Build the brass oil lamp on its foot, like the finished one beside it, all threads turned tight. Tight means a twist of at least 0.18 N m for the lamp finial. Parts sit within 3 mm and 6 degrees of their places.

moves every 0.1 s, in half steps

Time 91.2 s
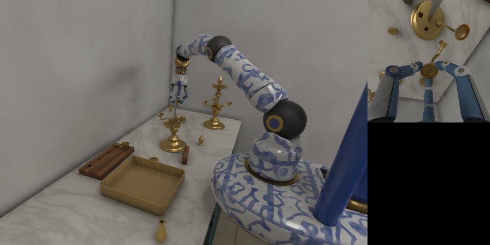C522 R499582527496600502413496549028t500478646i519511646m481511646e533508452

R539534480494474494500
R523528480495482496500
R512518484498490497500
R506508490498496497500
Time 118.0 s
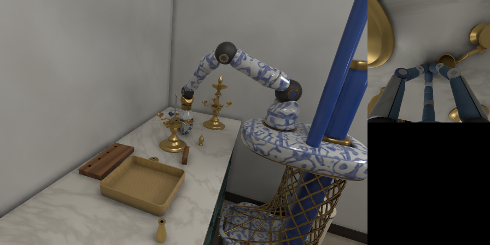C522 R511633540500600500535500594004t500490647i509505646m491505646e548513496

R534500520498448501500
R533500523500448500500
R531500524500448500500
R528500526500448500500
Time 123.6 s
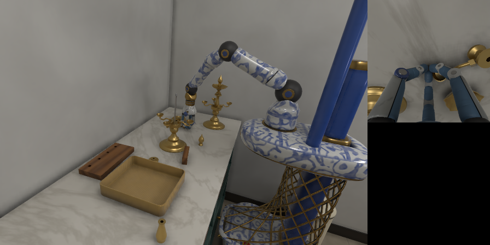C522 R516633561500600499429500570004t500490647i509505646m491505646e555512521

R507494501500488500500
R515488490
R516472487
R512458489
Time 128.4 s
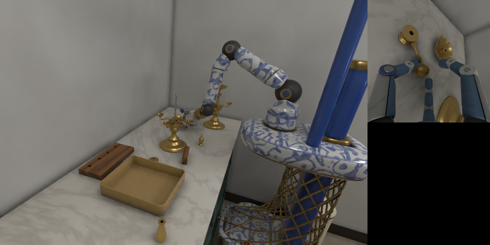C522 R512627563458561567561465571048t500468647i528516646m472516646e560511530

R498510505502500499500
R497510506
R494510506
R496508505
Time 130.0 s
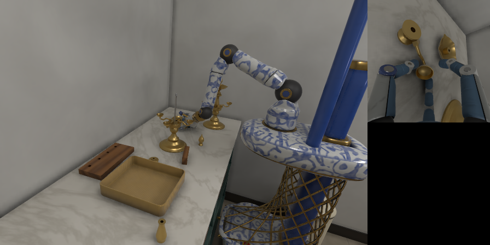C522 R511631564458560568561464570047t500468647i528516646m474516646e558516531

Rm496498501
Rt500505500i496498500m503497500
R500502500498498501500
Rt500505500i496498500m504497500
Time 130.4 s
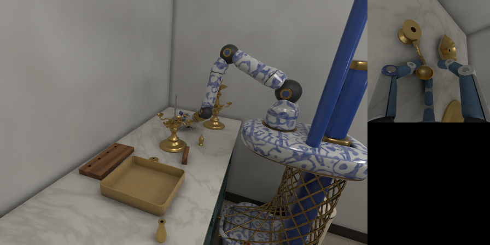C522 R511631564458561567561464571040t500472647i525515646m476514646e558516531

R502502499t500502500i499499500m501499500
R501502497500500500500t500506498i494496498m506496498
Rt500507498i492495497m508494497
Rt500504498i495497498m505495498
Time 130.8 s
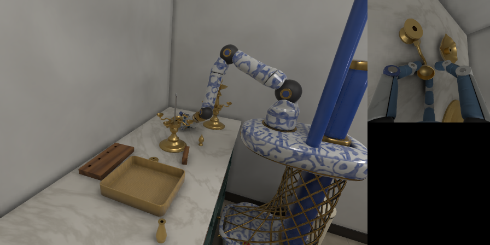C522 R511632564458561567561464571032t500475646i518511644m479514646e558516531

R500500500t500504499
Rt500505499i499499500m505494498
Ri498499500
R504498503t500506498m506493498
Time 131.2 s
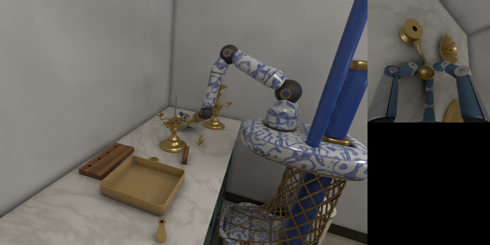C522 R511632564457561567561464571030t500475647i517510644m479514646e558516531

R509492504
R513486507
R511482508
R509478504t500507497i497499498m507492496
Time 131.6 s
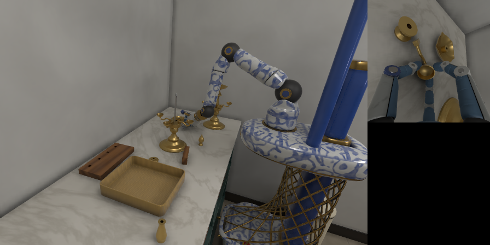C522 R513629565457561567561464571030t500475647i516509644m480514646e560514531

R505472502t500509497i496498498m508491496
R503468501t500510496i495497497m510490494
R501466502t500511496i494496498m511489494
R503466501t500512495i493496497m513488493
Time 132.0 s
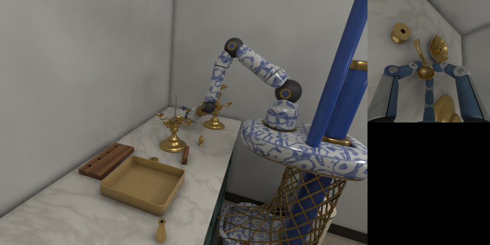C522 R514623566457561567561464571028t500476646i515508643m480513646e563508530

R503470501t500513495i492496497
R503478501m513487493
R501490502
hold
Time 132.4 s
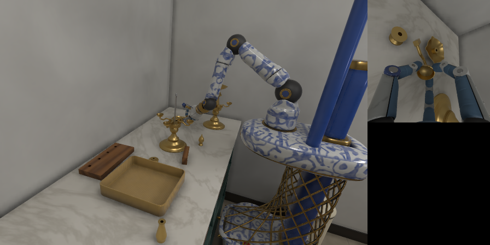C522 R514619566458561567561464571027t500476646i514508643m480513646e565504529

hold
R498490492495494498500
R496480484487488498500
R495468478479482496500
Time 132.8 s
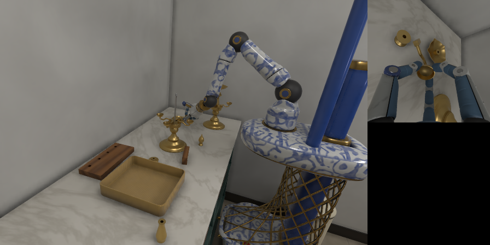C522 R514617563455565561556468576027t500476646i514508643m480513646e568500529

R493458472473476492500
R492446465469470490500m512486493
R492438461469466485500
R491436459471464482500
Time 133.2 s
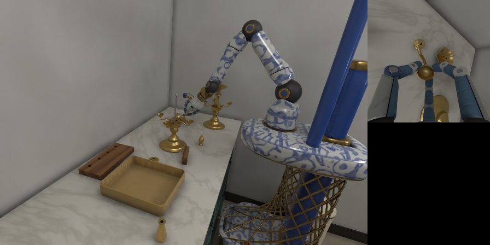C522 R512606555451580535536481591027t500476646i514508643m480513646e580487526

R489438456472464479500
R485442453477462474500
R484446451480462472500
R484450450485462469500
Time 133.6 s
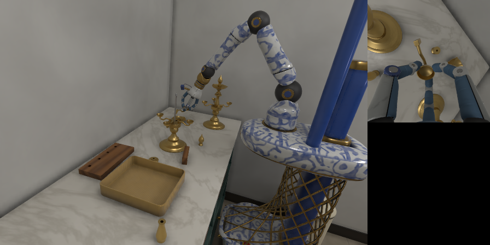C522 R509595545460591509508493599027t500476646i514508643m479512646e581479510

R487458452490464465500
R485468453495466462500
R484474454498466463500
R485482456501470465500
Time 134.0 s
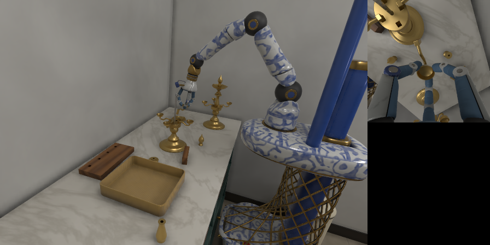C522 R507589534484599499482498598027t500476646i514508643m479512646e575481501

R487488459503474469500
R486494458503480476500
R485496460503484485500t500514494i495496497m512485493
R489500467501490493500
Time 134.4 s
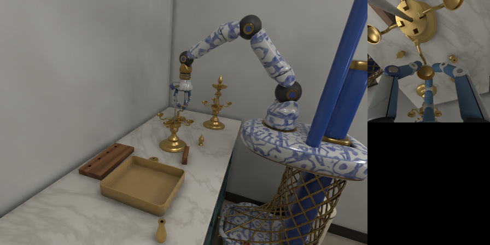C522 R504587526500600500468500595027t500476646i514508643m479512646e569485496

R493502474499492498500
R495500487
hold
hold
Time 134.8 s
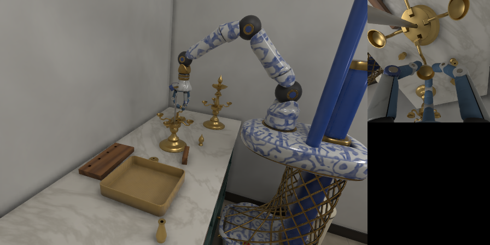C522 R503588524500600499466501594027t500476646i514508643m479512646e568486495

hold
R495504496502496499500
R492508493502494499500
R492508493502494499500
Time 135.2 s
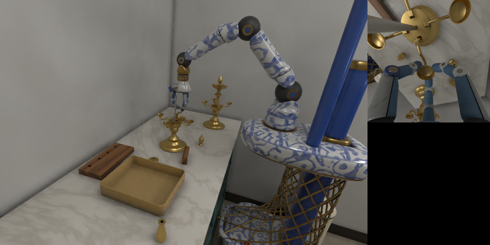C522 R502589523500600500463500593027t500476646i514508643m479512646e567486495

R494508497
hold
hold
hold
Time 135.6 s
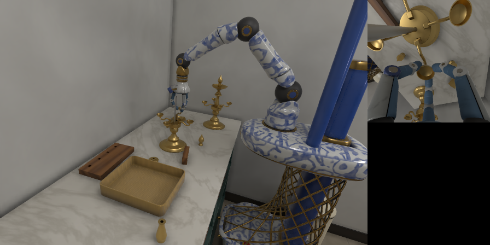C522 R501590522501600501462500593027t500476646i514508643m479512646e566487495

R502502499502498499500i496497498m513486492
R502508499
R500510500
R501510502
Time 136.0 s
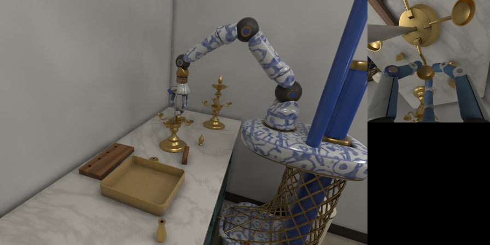C522 R501592522501600501461499592027t500476646i514508643m479512646e566488494

hold
hold
hold
R500506500
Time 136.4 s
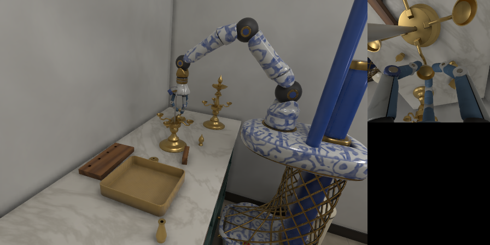C522 R502592522501600501462499592027t500476646i514508643m479512646e565488494

R500514500
R500516500
R500514500
R500510500i497497498
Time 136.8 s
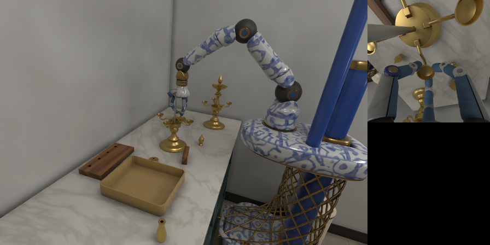C522 R502596522501600501462499592027t500476646i514508643m479512646e564489495

R500506500t500510496i498498499m511490495
Rt500504499i499499500m504496499
Rt500499500i500501500m499500500
Rt500498500i501501500
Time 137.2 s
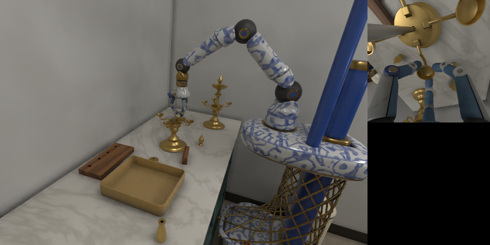C522 R502596522501600501462499592030t500474647i515509644m478514647e564490495

Rt500498500i502501500m499500500
Rt500498500i502501500m498500500
Rt500495500i507504501m495502500
Rt500495500i509505502m494503500
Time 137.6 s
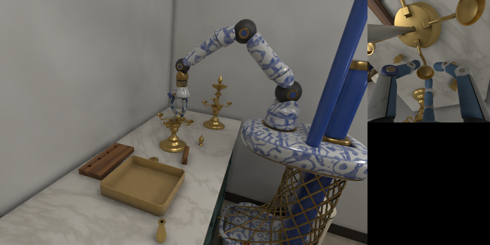C522 R502596522501600501462499592039t500470647i519511644m474515647e564490495

Rt500497500i509505502m496502500
Rm499501500
Ri504502501
hold
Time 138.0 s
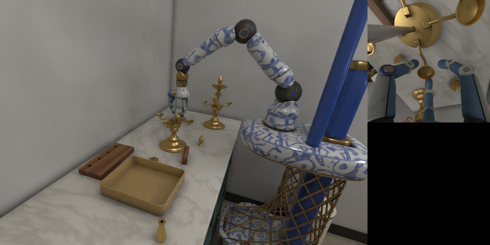C522 R502596522501600501461499592047t500468647i526515646m472516647e564490495

hold
R500482500
R498462501
R490452503
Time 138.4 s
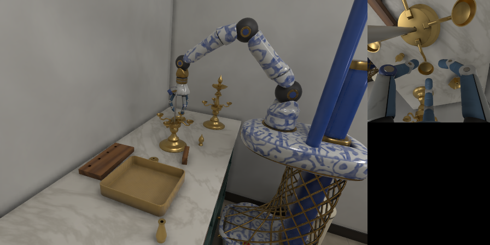C522 R501591522501600501461499592048t500468647i527516646m472516647e565488494

R485454506t500503500i498499500m503498500
R487462505501500502500t500503499i497499499m504498499
R497470499500498504500t500507498i492495498m509495497
R517472489499492507500t500501500i499500500m501499500
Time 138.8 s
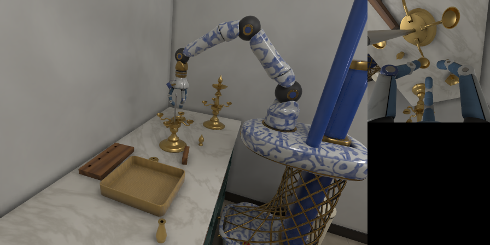C522 R499584523499600502460498592036t500473646i522513645m478513645e567486494

R536468478498484513500t500505499i495497499m505497498
R554462461498476522500t500499501i502501501m498501501
R565458444498468526500i502501501m498501501
R564466421501460527500
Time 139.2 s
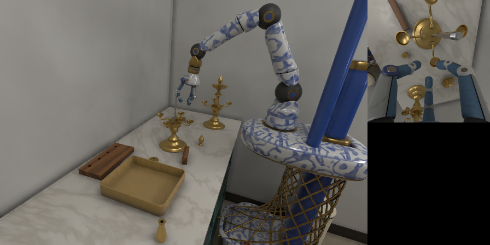C522 R510576513482598499444491582038t500473646i523514646m477514646e585474492

R554478404503454526500
R536492391504450523500t500499500
R521504385504452520500
R506516382506454515500
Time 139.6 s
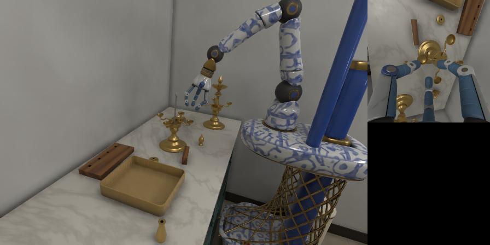C522 R517575490467594494422476558040t500472646i524514646m476514646e602467489

R497524383507456512500
R491528384506458510500
R485530387507460508500
R481534387506460506500
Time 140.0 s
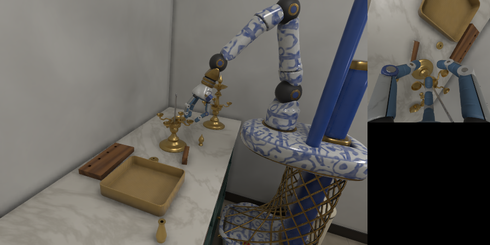C522 R514581466464593489410468531040t500472646i524514646m476514646e598469484

R478534386506462506500
R479534388506462506500
R477534389506464506500
R476534390506464506500
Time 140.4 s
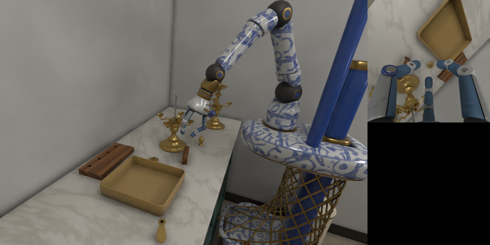C522 R510588442464592484407464504040t500472646i524514646m476514646e588474476

R475534388505466504500
R476534387505466504500
R477534389506466506500
R477532389506466506500
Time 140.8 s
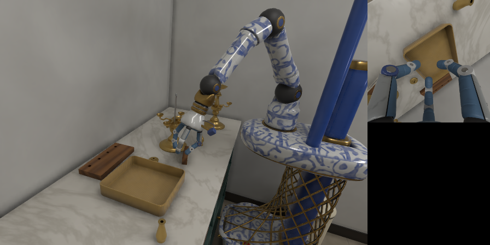C522 R505595418466592479410461479040t500472646i524514646m476514646e578482464

R477530389505466504500
R479530388505466504500
R480530390503466505500
R484530388504466507500
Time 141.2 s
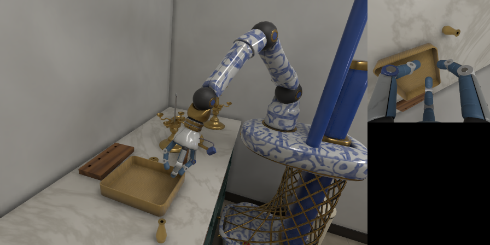C522 R500602394469592474420460456040t500472646i524514646m476514646e570494453

R485528390504468507500
R486526396502470508500
R487522407501472506500
R491518422501478506500
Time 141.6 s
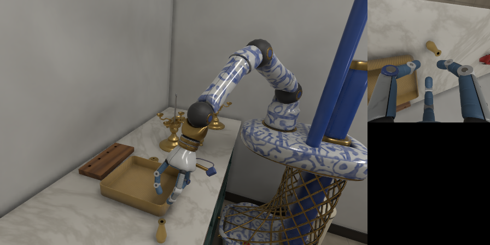C522 R498607373471591471433459439040t500472646i524514646m476514646e565508443

R494516439500482504500
R497514458500488504500
R496512472499492503500
hold
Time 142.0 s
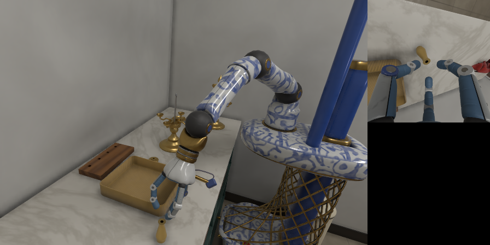C522 R498610364472591469439458433040t500472646i524514646m476514646e564517438

R498502497
R498500501500500500500
hold
hold
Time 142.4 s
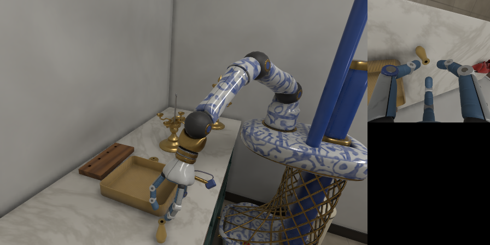C522 R497610364472591469439458433040t500472646i524514646m476514646e563518438

R497516499
R496532497
R495540496
R496538497
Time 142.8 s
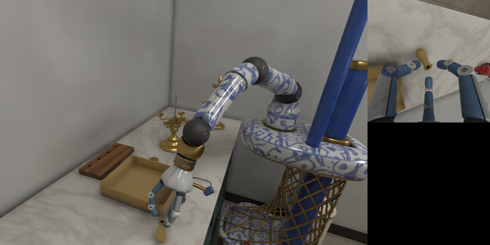C522 R497617363472591469439458433040t500472646i524514646m476514646e562522437

R495530498
R496522497
hold
R500502500
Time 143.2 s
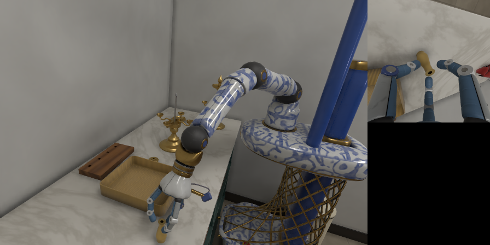C522 R496620363472591469439458433040t500472646i524514646m476514646e562526436

hold
hold
Rt500503500i498499500m502499500
Rt500505500i496498500m504498500
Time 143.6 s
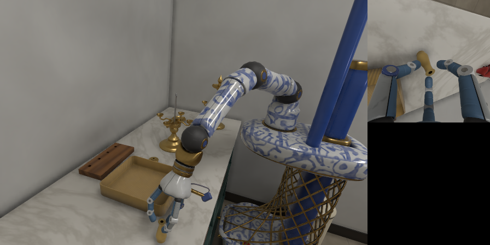C522 R496620363472591469439458433037t500474646i523514646m477513646e562526436

hold
Rt500505500i496498500m504498500
Rt500505500i496498500m504498500
Rt500505500i496498500m504498500
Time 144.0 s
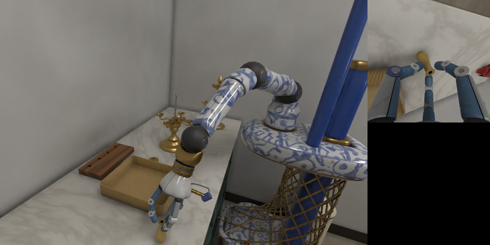C522 R496620363472591469439458433026t500480646i518511646m482511646e562526436

Rt500505500i496497500m504497500
Rt500505500i496497500m504497500
Rt500505500i496497500m504497500
Rt500502499i497498499m503498499
